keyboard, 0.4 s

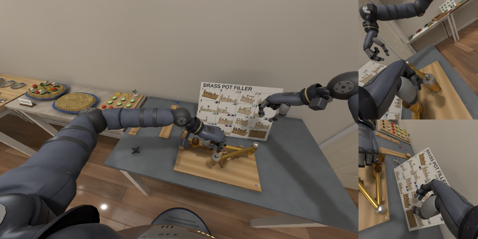R 374 368 356, 0 100 0, -59 0 81, 22, tips 15 29 124, 23 66 126, 7 65 125, -10 40 66, -22 39 60. L 162 468 250, 31 94 -15, -94 33 13, 0, tips 21 -44 80, 17 -49 125, 6 -44 74, -10 -40 66, -22 -39 60. Base. Camera 610, 0 74 68, 100 0 0

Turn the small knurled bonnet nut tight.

L> index 0 3 -1
